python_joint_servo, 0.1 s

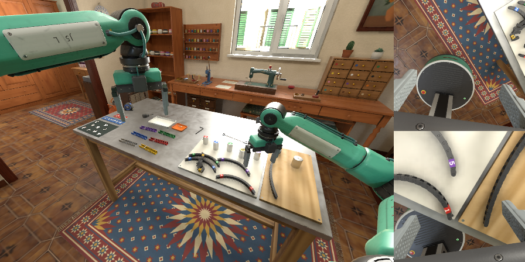R joints 48 71 -36 113 84 -107 45, 483 -432 954, 0 0 -100, -17 -99 0, 110. L joints 122 8 -97 73 -59 98 -115, 574 -31 1192, 0 0 -100, 0 -100 0, 110. Torso joints 571. Camera 129 -25 1387, 80 -30 -52, -35 -94 0
right.servo_j([0.840, 1.242, -0.628, 1.974, 1.469, -1.873, 0.782])
right.gripper.move(0.110)
left.servo_j([2.127, 0.142, -1.685, 1.279, -1.034, 1.703, -2.002])
left.gripper.move(0.110)
torso.move(0.571)

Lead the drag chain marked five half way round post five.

right.servo_j([0.838, 1.230, -0.634, 1.961, 1.452, -1.868, 0.784])
right.gripper.move(0.070)
left.servo_j([2.126, 0.142, -1.685, 1.278, -1.035, 1.703, -2.002])
